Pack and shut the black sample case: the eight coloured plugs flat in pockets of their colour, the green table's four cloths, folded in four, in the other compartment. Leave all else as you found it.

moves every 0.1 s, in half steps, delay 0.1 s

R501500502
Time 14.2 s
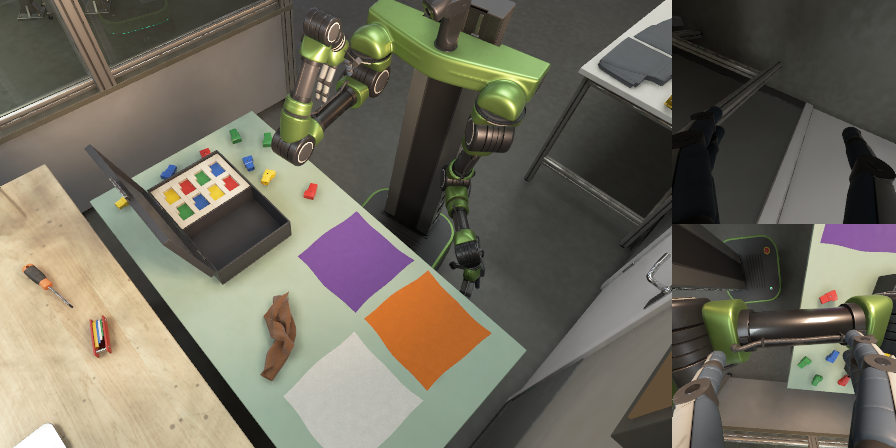C557 R506723523500600500442500419126t500425646i512574647m488574647e475746482 L635878421508588453560533573126t500575645i512426647m488426647e624829520

R501498502 L501498502
R501492502e500494500 L501492502e500494500
R501484502e500486500 L501484502e500486500
R502476503e500478500 L501476502e500476500
R502468503e500470500 L501468502e500468500
R502460503e500462500 L501460502e500460500
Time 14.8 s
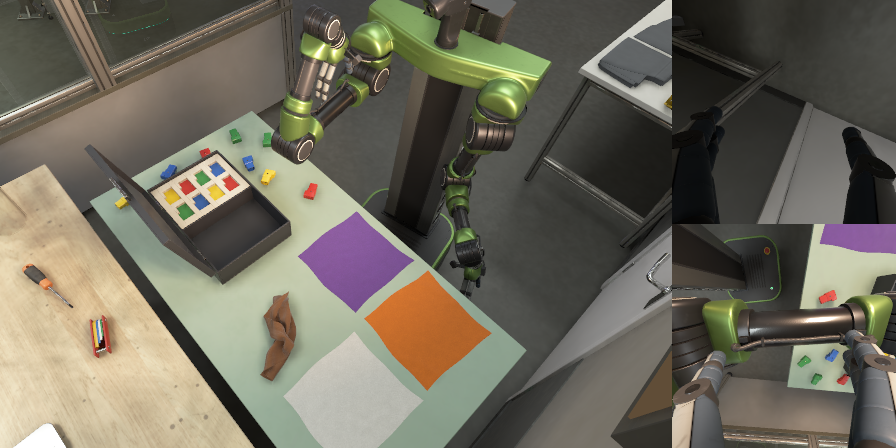C557 R506721523500600500442500419126t500425646i512574647m488574647e475744482 L635875421508588453560533573126t500575645i512426647m488426647e624827520

R501452502e500454500 L500452500e500452500
R501444502e500446500 L500444500e501446497
R501436502e500438500 L500436500e501444497
R501432502e500434500 L501432502e499444498
R501434502e500436500 L501434502e499444498
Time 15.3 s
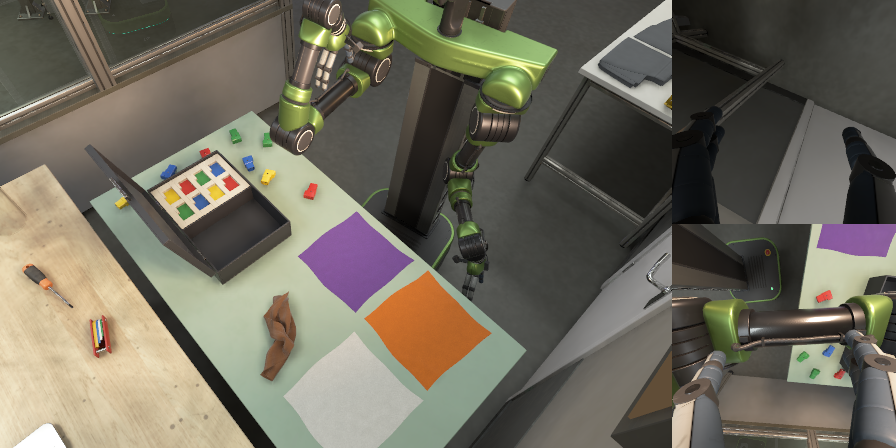C557 R506710523500600500442500419126t500425646i512574647m488574647e475734482 L635865421508588453560533573126t500575645i512426647m488426647e624818520

R501440502e500442500 L501440502e500444500
R501442502e502444499 L501442502e499444498
R502442503e502444499 L501442502e499444498
R502442503e502444499 L501442502e499444498
R502446503e500446500 L500444500e500444500
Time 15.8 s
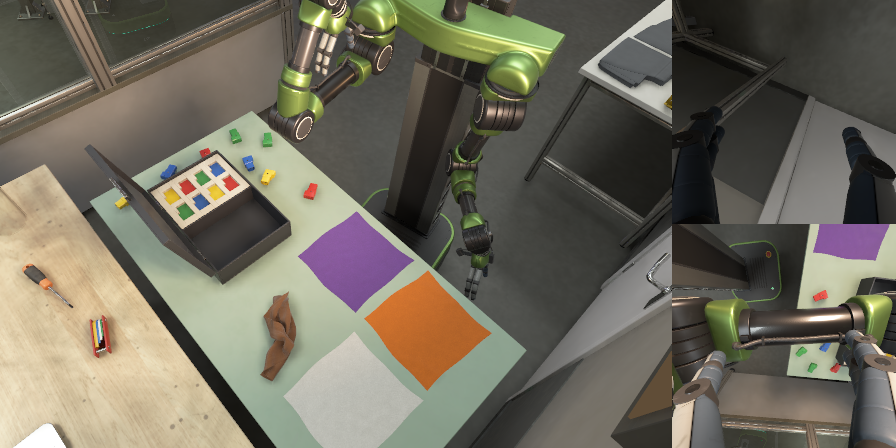C557 R506698523500600500442500419126t500425646i512574647m488574647e475722482 L635852421508588453560533573126t500575645i512426647m488426647e624806520

R501444502e500446500 L500444500e499444498
R501444502e500446500 L500444500e499444498
R501444502e500446500 L501444502e500444500
R503446501e502448499 L501446502e500444500
R504444502e502444499 L501444502e500444500
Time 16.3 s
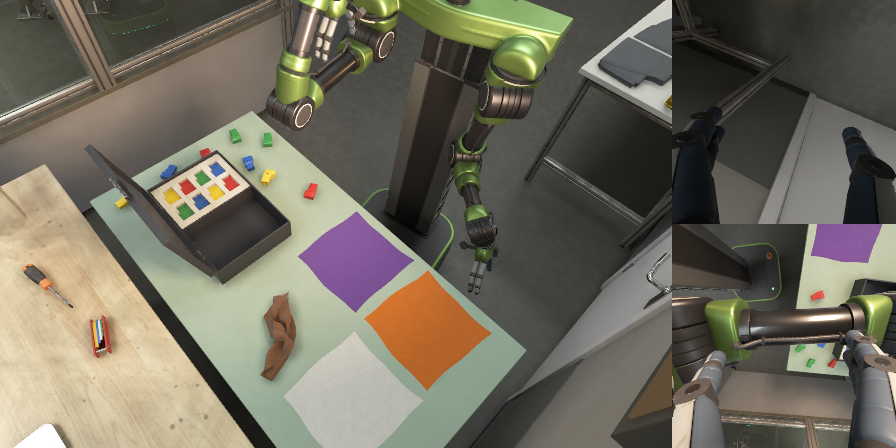C557 R506686523500600500442500419126t500425646i512574647m488574647e475710482 L635841421508588453560533573126t500575645i512426647m488426647e624795520

R502442503e500444500 L501444502e499444498
R502444503e500446500 L501444502e499444498
R501442502e500444500 L501442502e499444498
R501444502e500446500 L501442502e499444498
R501444502e500446500 L501442502e499444498
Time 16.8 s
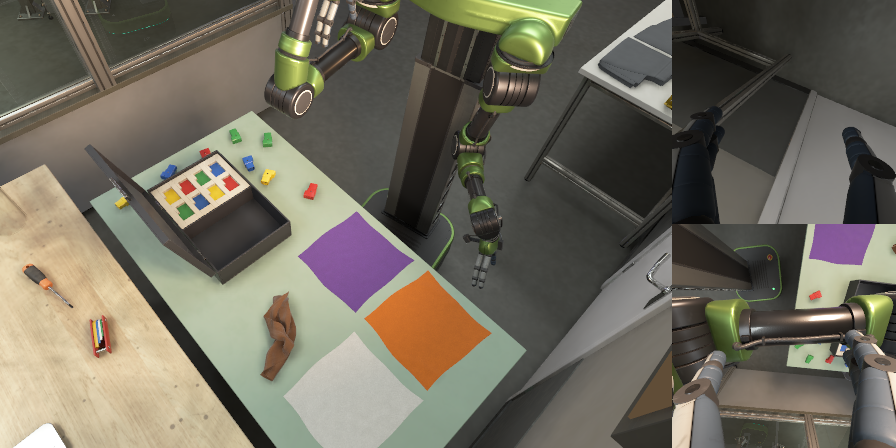C557 R506675523500600500442500419126t500425646i512574647m488574647e475699482 L635829421508588453560533573126t500575645i512426647m488426647e624784520

R501446502e500448500 L503444501e499444498
R501442502e500444500 L503442501e499444498
R501442502e500444500 L501444502e499444498
R502440503e500442500 L500442500e501444497
R502444503e500446500 L500444500e502444499
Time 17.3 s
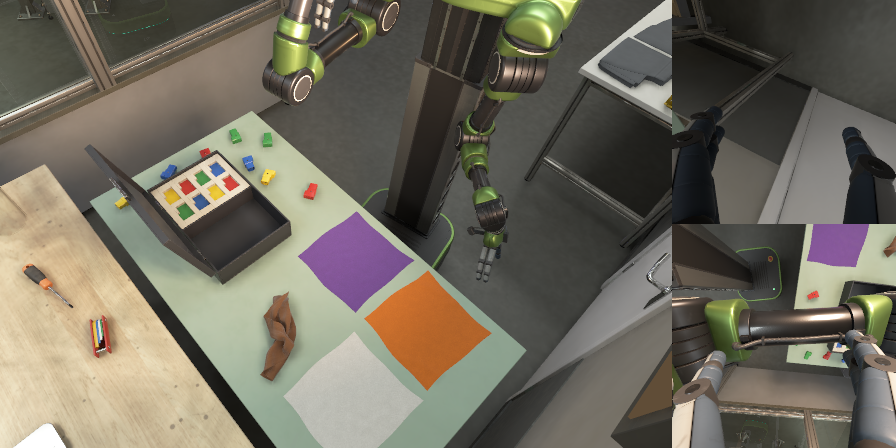C557 R506664523500600500442500419126t500425646i512574647m488574647e475688482 L635818421508588453560533573126t500575645i512426647m488426647e624772520

R502442503e500444500 L501442502e502444499
R501446502e500448500 L501446502e500444500
R501444502e500446500 L501444502e500444500
R501444502e500446500 L501444502e500444500
R502444503e500446500 L501444502e500444500
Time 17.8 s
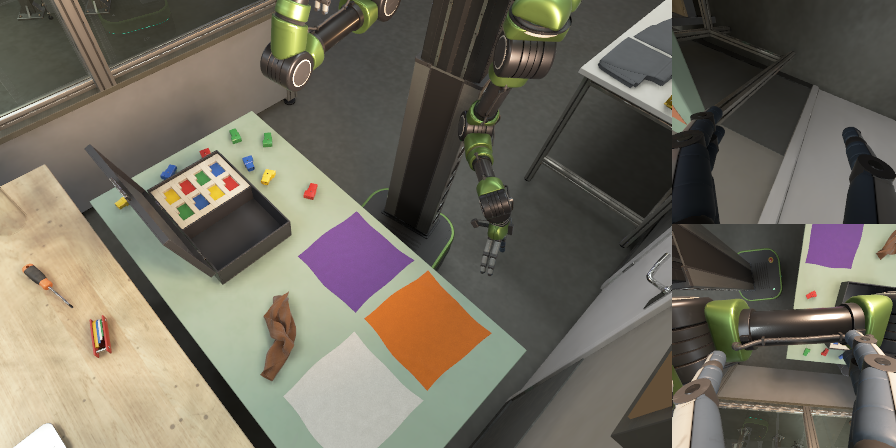C557 R506652523500600500442500419126t500425646i512574647m488574647e475676482 L635807421508588453560533573126t500575645i512426647m488426647e624761520

R502442503e500444500 L501442502e499444498
R502444503e500446500 L501444502e500444500
R502444503e500446500 L501442502e501444497
R501442502e502444499 L501442502e501444497
R501442502e502444499 L501442502e501444497
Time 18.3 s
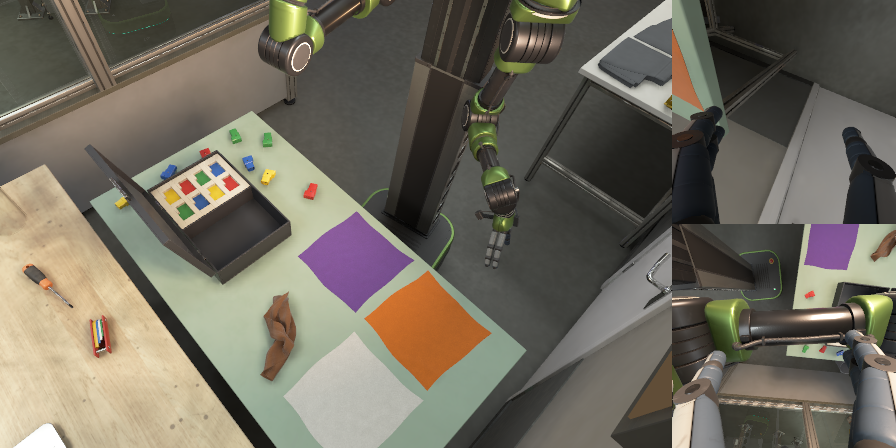C557 R506641523500600500442500419126t500425646i512574647m488574647e475665482 L635795421508588453560533573126t500575645i512426647m488426647e624749520

R501442502e502444499 L501444502e501444497
R504444502e500446500 L501444502e499444498
R504446502e500446500 L501444502e499444498
R502450503e500452500 L501448502e500444500
R502456503e500458500 L501456502e500444500
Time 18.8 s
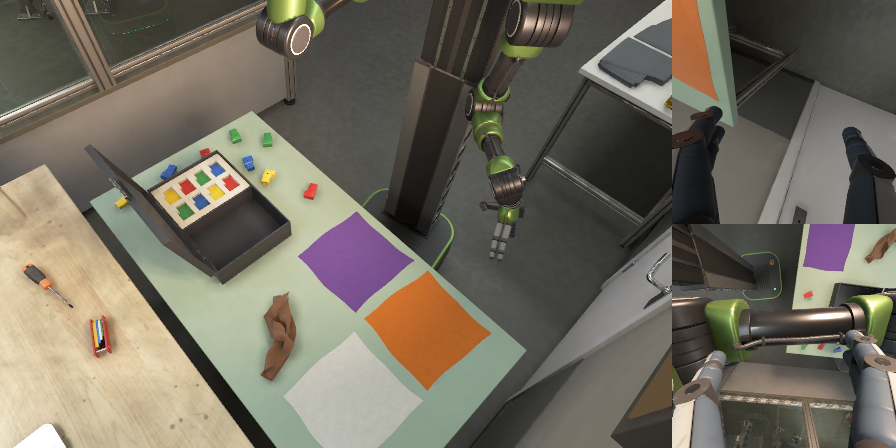C557 R506630523500600500442500419126t500425646i512574647m488574647e475653482 L635784421508588453560533573126t500575645i512426647m488426647e624738520

R501464502e500466500 L501466502e500454500
R501474502 L501474502e500468500
R501482502 L501482502e499482498
hold
R502494503
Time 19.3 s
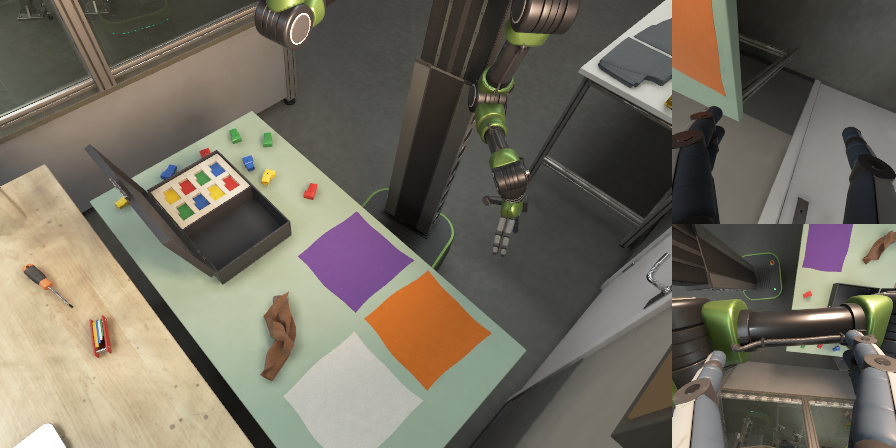C557 R506624523500600500442500419126t500425646i512574647m488574647e475647482 L635778421508588453560533573126t500575645i512426647m488426647e624729520

hold
hold
B501499499
B507496496
B517490492
B528483487
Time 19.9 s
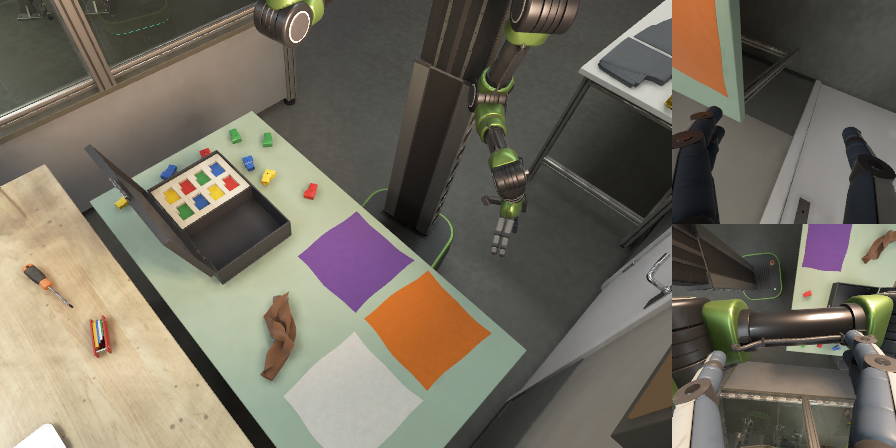C557 R505623523500600500441500419126t500425646i512574647m488574647e474646482 L633778420508588453560534572126t500575645i512426647m488426647e623729520

B537477483
B544472479
B550468476
B554465473
B555464472
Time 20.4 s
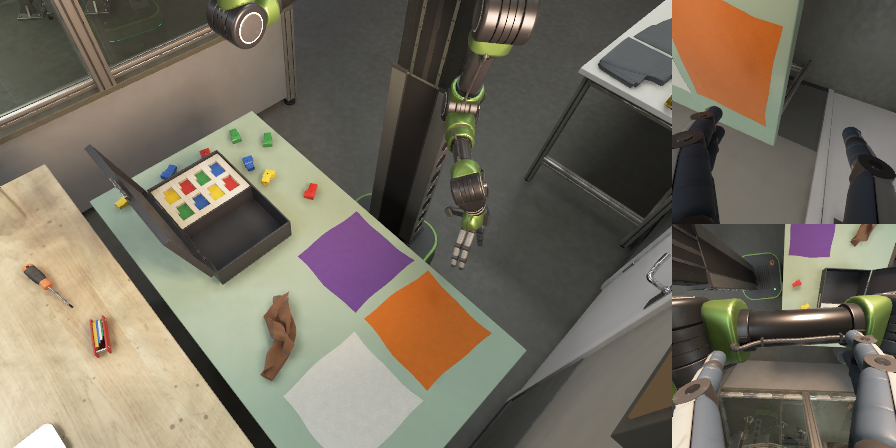C557 R475623519500600500435500424126t500425646i512574647m488574647e441646482 L595778406504588453566533567126t500575645i512426647m488426647e593729506

B555465473
B553466474
B549468476
B543472478
B537477482
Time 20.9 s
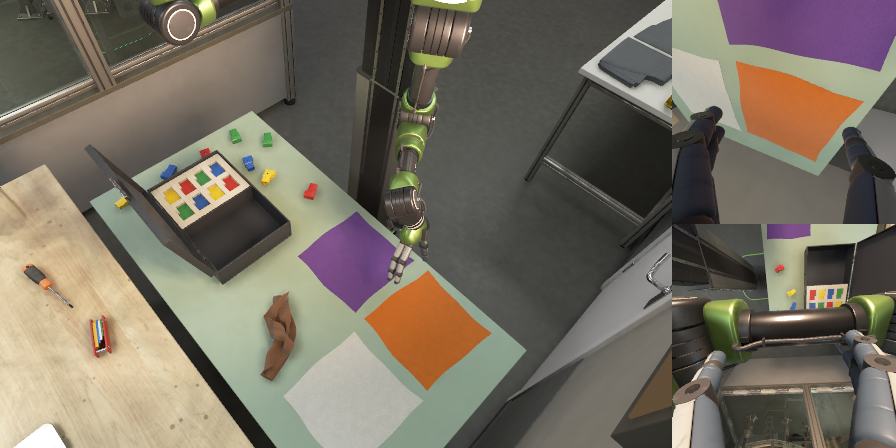C557 R446623518500600500429500430126t500425646i512574647m488574647e413646484 L556778396500588452572533562126t500575645i512426647m488426647e566729497

B529483486
B518489491
B508495496
hold
hold
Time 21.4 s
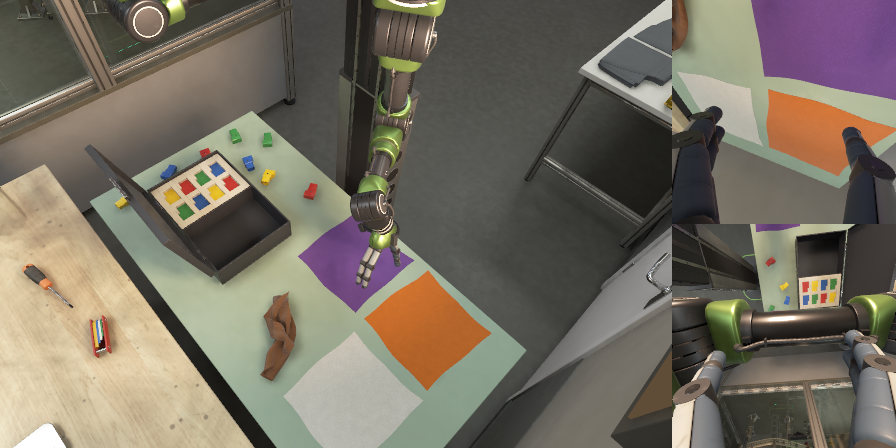C557 R434623519500600500426500432126t500425646i512574647m488574647e396645485 L539778393499588452574533559126t500575645i512426647m488426647e549729493

hold
hold
hold
hold
hold
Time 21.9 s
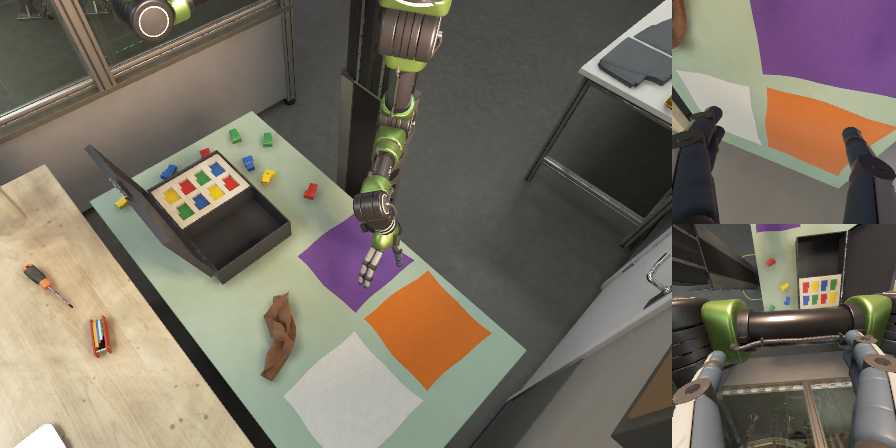C557 R435623519500600500426500432126t500425646i512574647m488574647e396646486 L540778393499588452574533559126t500575645i512426647m488426647e550729492

hold
hold
hold
hold
hold
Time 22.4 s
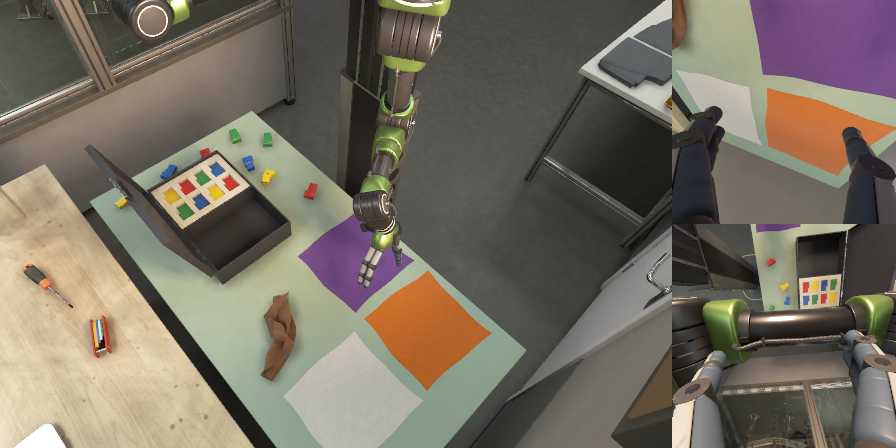C557 R435623519500600500426500432126t500425646i512574647m488574647e396646486 L540778393498588452574533559126t500575645i512426647m488426647e550729492

hold
hold
R503500505502498499500
R503502510505498497500
R501504513510496494500
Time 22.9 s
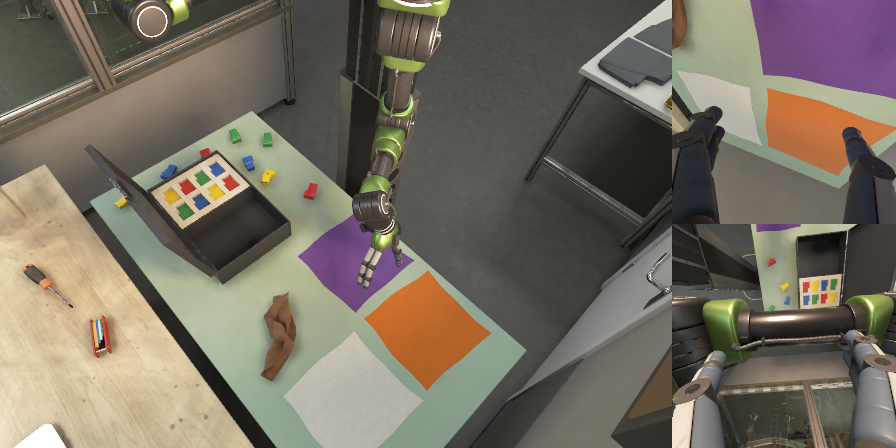C557 R435623519500600501427501432126t500425646i512574647m488574647e396646486 L540778393499588452574533559126t500575645i512426647m488426647e550729492

R497504518516494492500
R495506522522492489500
R492506526525490487500
R490506530528490485500
R487504533532486483500
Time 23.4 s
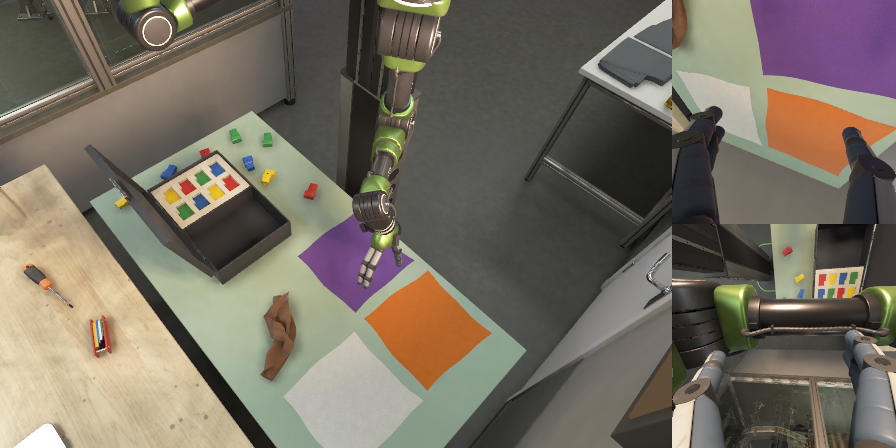C557 R433625524508598515431517429126t500425646i512574647m488574647e397654486 L540778393499588452574533559126t500575645i512426647m488426647e550729492

R484504535537484480500
R479502538543482479500
R471500541548480478500
R464496541549476477500
R454494540553474475500
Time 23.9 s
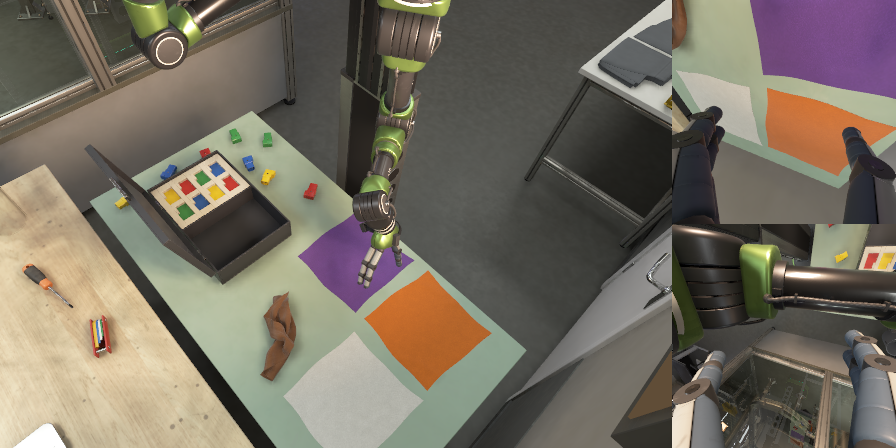C557 R430625531517589541443543430126t500425646i512574647m488574647e400666487 L540778393498588452574533559126t500575645i512426647m488426647e550729492

R446492538556470473500
R436492534559466474500
R425492527561462473500
R413494518562460472500
R400498509564456471500
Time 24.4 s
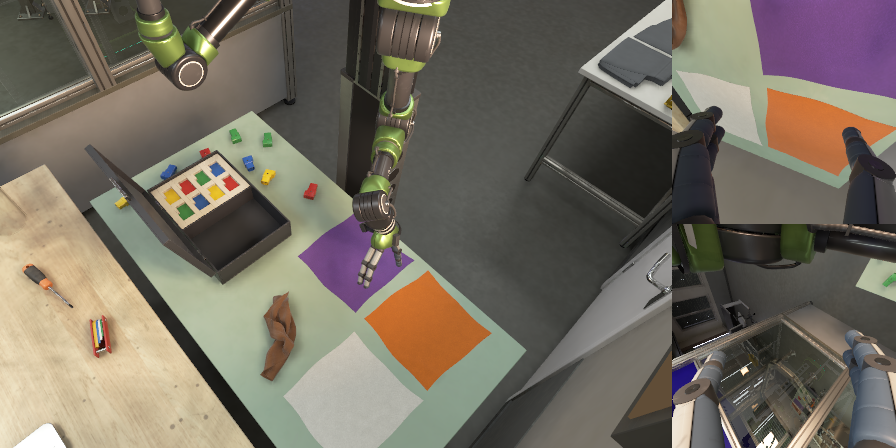C557 R417623539519562576469577445126t500425646i512574647m488574647e407685492 L540778393499588452574533559126t500575645i512426647m488426647e550729492

R389506497563452469500
R379516485563446469500
R371530473562442467500
R366548457561438466500
R364568445557434463500
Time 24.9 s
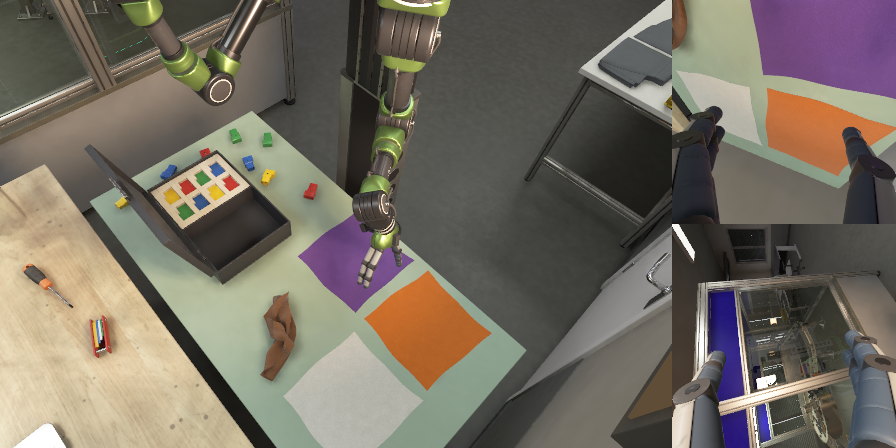C557 R393624537497520598503598480126t500425646i512574647m488574647e419707502 L540778393499588452574533559126t500575645i512426647m488426647e550729492

R365592432554430462500
R371616422549426461500
R379642412546422460500
R391664405541418459500
R407688400535414458500
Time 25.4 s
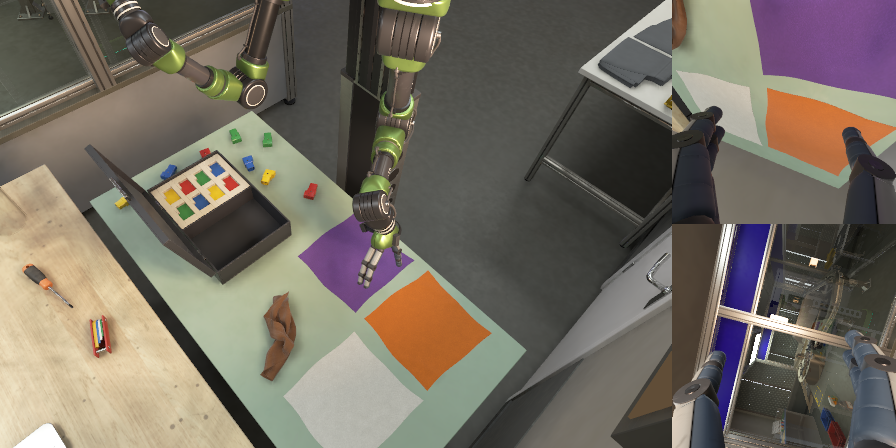C557 R364645522451492587528593525126t500425646i512574647m488574647e439725519 L540778393499588452574533559126t500575645i512426647m488426647e550729492

R428712396529412455500
R457734398519410451500
R488750402513410448500
R522762412505412443500
R558768425498416438500
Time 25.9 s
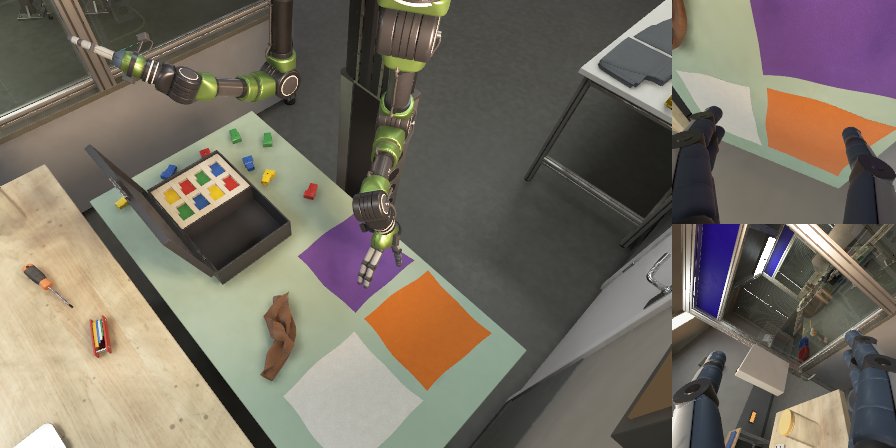C557 R352695498407507536529574560126t500425646i512574647m488574647e467733545 L540778393499588452574533559126t500575645i512426647m488426647e550729492

R594768439491420435500
R616744441482420436500
R606680436476422449500
R567592422473428467500
R520518413476434484500
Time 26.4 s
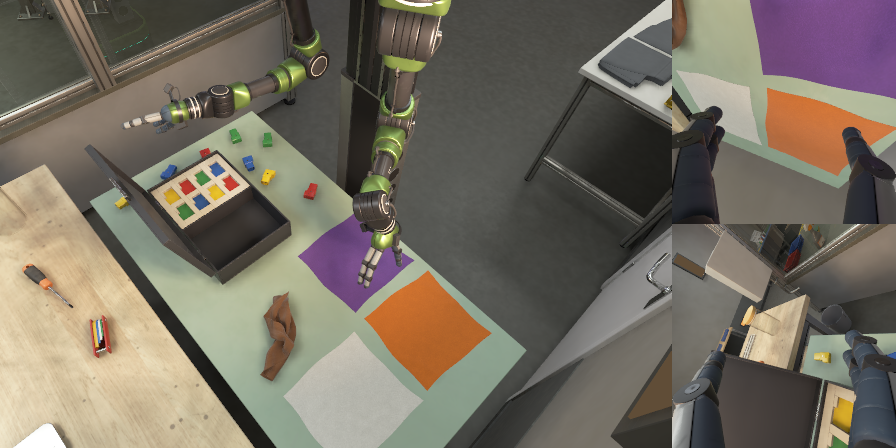C557 R370739483412543481521571567126t500425646i512574647m488574647e487730563 L540778393498588452574533559126t500575645i512426647m488426647e550729492

R484480412483440491500
R466474425495446491500
R461488447508452486500
R462504472517460478500
R463520497525468471500
